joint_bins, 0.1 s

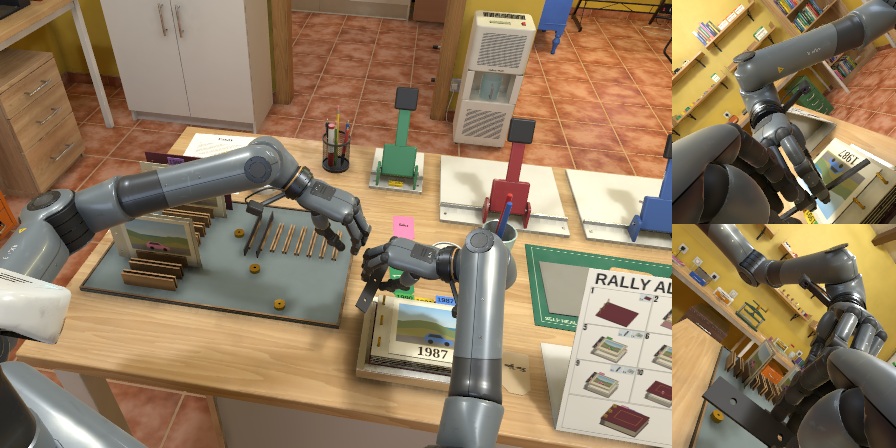R joints 53 34 -19 69 113 -85 -69, 634 -76 158, -1 55 -84, -14 83 54, 20, tips 17 28 124, 25 64 125, 6 64 124, -14 42 56. L joints 72 50 -52 92 108 -52 -33, 633 -11 214, 13 -30 -95, -16 93 -32, 13, tips 16 -32 123, 25 -62 125, 6 -61 125, -13 -40 67. Torso joints 555. Base. Camera 12 -329 870, 66 37 -65, 50 -86 3

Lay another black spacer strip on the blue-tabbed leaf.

132 129 122 129 122 123 127 13 128 128 128 128 128 128 128 128 128 128 128 128 139 120 122 114 124 115 133 36 128 128 128 128 128 128 128 128 128 128 128 128 128 128 128 128
